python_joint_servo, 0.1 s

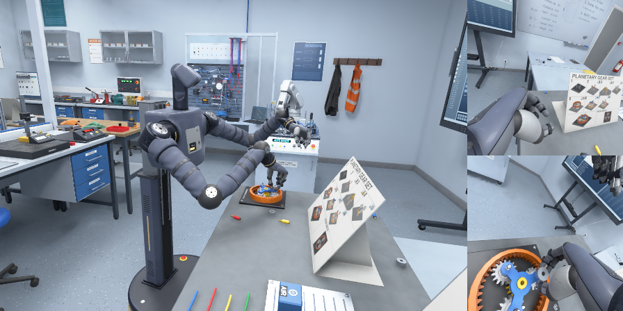R joints 54 10 -55 100 45 -83 14, 505 84 70, -1 0 -100, 60 80 0, 20, tips 15 29 124, 24 65 125, 5 62 125, -10 43 56, -22 42 51. L joints 49 48 -22 109 67 -70 68, 595 198 254, 17 -75 -64, -97 -22 0, 4, tips 15 -33 124, 15 -61 125, 7 -44 74, -10 -41 66, -22 -39 60. Torso joints 660. Base. Camera 771 -1105 562, -36 89 -28, 92 38 3
right.servo_j([0.939, 0.167, -0.953, 1.742, 0.790, -1.445, 0.249])
right.gripper.move(0.020)
right.move_thumb(0.015, 0.029, 0.124)
right.move_index(0.024, 0.065, 0.125)
right.move_middle(0.005, 0.062, 0.125)
right.move_ring(-0.010, 0.043, 0.056)
right.move_little(-0.022, 0.042, 0.051)
left.servo_j([0.860, 0.840, -0.386, 1.902, 1.162, -1.225, 1.186])
left.gripper.move(0.004)
left.move_thumb(0.015, -0.033, 0.124)
left.move_index(0.015, -0.061, 0.125)
left.move_middle(0.007, -0.044, 0.074)
left.move_ring(-0.010, -0.041, 0.066)
left.move_little(-0.022, -0.039, 0.060)
torso.move(0.660)
base.move(0.000, 0.000, 0.000)

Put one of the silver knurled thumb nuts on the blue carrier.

right.servo_j([0.920, 0.120, -0.983, 1.797, 0.563, -1.577, 0.579])
right.gripper.move(0.005)
right.move_thumb(0.017, 0.041, 0.121)
right.move_index(0.023, 0.058, 0.123)
right.move_middle(0.005, 0.056, 0.123)
left.servo_j([0.860, 0.841, -0.385, 1.904, 1.162, -1.225, 1.187])
left.move_little(-0.021, -0.039, 0.060)
